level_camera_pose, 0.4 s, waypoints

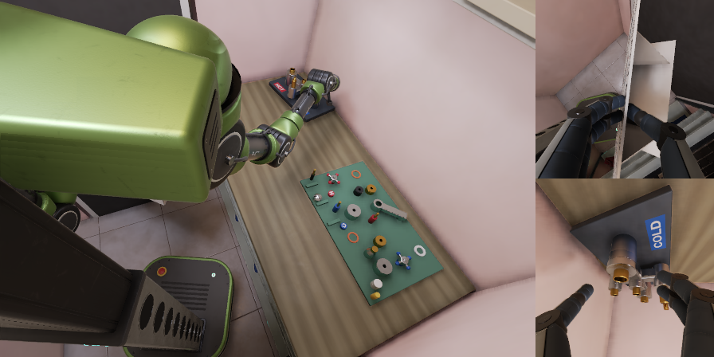R 278 694 954, -7 75 66, -96 13 -26, 87, tips 0 -52 146, 12 52 147, -12 52 147. L -517 667 605, -29 96 -2, 37 13 92, 0, tips 0 7 144, 12 -6 146, -12 -7 146. Base. Camera 1671, 7 82 56, 100 -8 0
R570674488493575566404513474087t500500500i500500500m500500500 L371667401471596498537513592000t500500500i500500500m500500500 B500500500

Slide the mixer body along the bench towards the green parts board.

R570680489493575566404513474088i500500501 L371673401471596498537513592000t500478488i500525485m500525485
